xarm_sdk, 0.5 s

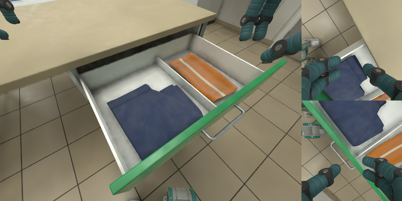R 355 -168 334, 10 0 -100, 100 1 10, 34, tips 0 -26 146, 12 25 147, -12 25 147. L 420 273 333, 10 -1 -100, 100 0 10, 34, tips 0 26 146, 12 -25 147, -12 -25 147. Base. Head 0 54. Camera 181 0 424, 58 0 -81, 0 -100 0
right.set_servo_cartesian([355.3, -167.9, 333.7, 174.5, -0.1, 90.5])
right.set_gripper_position(229)
right.move_thumb(0.0, -26.1, 145.8)
right.move_index(11.5, 24.7, 146.7)
right.move_middle(-11.5, 25.1, 146.5)
left.set_servo_cartesian([420.4, 272.5, 333.2, 174.5, 0.4, 90.1])
left.set_gripper_position(231)
left.move_thumb(0.0, 26.3, 145.7)
left.move_index(11.5, -25.1, 146.5)
left.move_middle(-11.5, -24.9, 146.7)
base.move(0.0, 0.0, 0.0)
head.move(0.0, 54.3)

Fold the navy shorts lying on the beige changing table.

right.set_servo_cartesian([355.0, -167.7, 333.9, 174.5, -0.1, 90.5])
right.set_gripper_position(231)
right.move_thumb(0.0, -26.1, 146.0)
right.move_index(11.5, 25.6, 146.9)
right.move_middle(-11.5, 25.5, 146.8)
left.set_servo_cartesian([420.0, 272.8, 333.3, 174.5, 0.4, 90.1])
left.set_gripper_position(232)
left.move_thumb(0.0, 26.6, 145.8)
left.move_index(11.5, -25.1, 147.0)
left.move_middle(-11.5, -25.3, 147.1)
base.move(-50.8, 85.3, 0.1)
head.move(0.0, 54.1)
